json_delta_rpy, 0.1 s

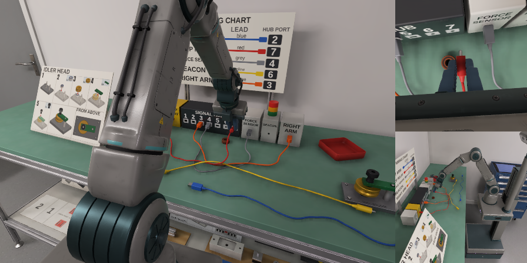R 655 -50 81, 41 -6 -91, -12 -99 1, 14. Base. Camera -127 -187 468, 84 30 -46, 32 -95 -2

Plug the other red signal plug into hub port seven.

{"arm": {"position": {"x": 3.7, "y": 1.6, "z": -7.7}, "rotation": {"roll": 0.0, "pitch": 0.0, "yaw": 0.6}, "grip": 0.00}}
